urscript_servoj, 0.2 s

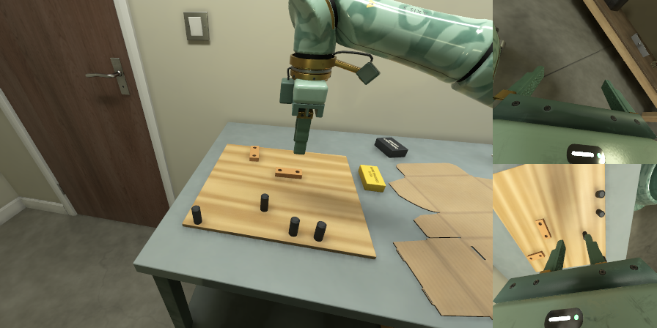R joints 128 38 -92 85 -120 130 117, 566 -215 1030, 0 0 -100, -91 41 0, 38. L joints -1 25 -46 33 78 -77 44, -113 357 383, -86 -8 -51, -27 91 31, 110. Torso joints 187. Base. Head -14 34. Camera 222 -22 1237, 80 -20 -56, -25 -97 0
servoj([2.2352, 0.6549, -1.5974, 1.4889, -2.0948, 2.2615, 2.0449]) # right
rq_move(166) # right
servoj([-0.0102, 0.4331, -0.8089, 0.5797, 1.3561, -1.3420, 0.7648]) # left
rq_move(0) # left
set_torso([0.187])
set_base([0.000, 0.000, 0.0000])
set_head([-0.2482, 0.5992])

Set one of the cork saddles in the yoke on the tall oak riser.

set_base([0.000, 0.000, -0.0002])
